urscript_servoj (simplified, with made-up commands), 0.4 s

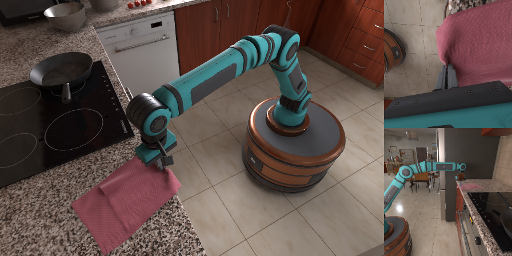R joints -59 34 58 0 88 88, 528 794 914, 0 1 -100, 48 88 1, 3. Camera 294 1121 1512, 23 -63 -74, -95 -31 -4
servoj([-1.0384, 0.5886, 1.0046, 0.0023, 1.5383, 1.5398])
rq_move(248)

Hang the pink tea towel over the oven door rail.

servoj([-1.0417, 0.5185, 1.0369, -0.0079, 1.5483, 1.5607])
rq_move(255)
